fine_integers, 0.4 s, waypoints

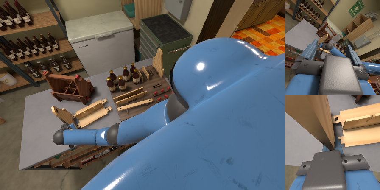R 609 108 72, 59 -13 -80, -21 -98 0, 16. L 313 343 443, 86 -50 -13, -36 -76 53, 94. Base. Camera 79 -50 878, 37 -39 -84, -72 -69 0
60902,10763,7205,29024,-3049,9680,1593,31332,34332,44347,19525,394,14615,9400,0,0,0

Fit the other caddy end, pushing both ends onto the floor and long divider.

60372,10883,7972,28994,-3041,9743,2593,31298,34305,44357,19524,392,14617,9400,4,-7,1
